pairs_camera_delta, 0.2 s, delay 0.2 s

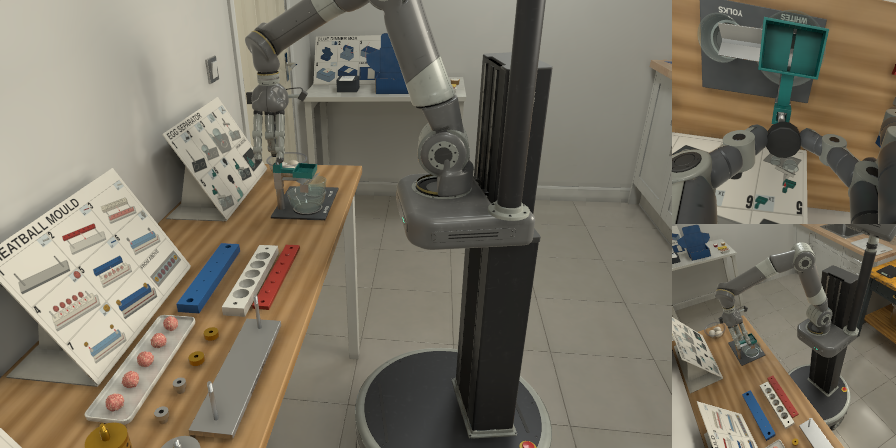R -174 -225 1543, 4 89 45, -6 45 -89, 28, tips 0 -27 175, 30 103 173, 0 24 178, -30 95 176. Base. Camera 1556, -5 -89 -45

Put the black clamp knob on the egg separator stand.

position x=+2 y=+3 z=+2 rotation rx=+0.0 ry=-0.1 rz=+0.0 grip=-15 thumb thumb_x=+0 thumb_y=+15 thumb_z=-5 index index_x=+0 index_y=+5 index_z=-4 middle middle_x=+0 middle_y=-23 middle_z=-9 ring ring_x=+0 ring_y=+0 ring_z=+0 | base forward=+0 left=+0 turn_left=+0.0
